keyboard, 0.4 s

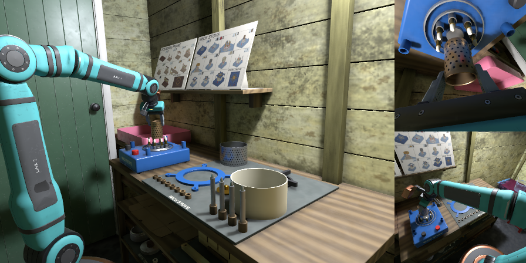R -216 187 1282, 5 85 53, -100 0 9, 57. Camera 391, -1 18 98, 100 4 0

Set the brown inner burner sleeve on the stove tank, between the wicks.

> f39 w1 x5
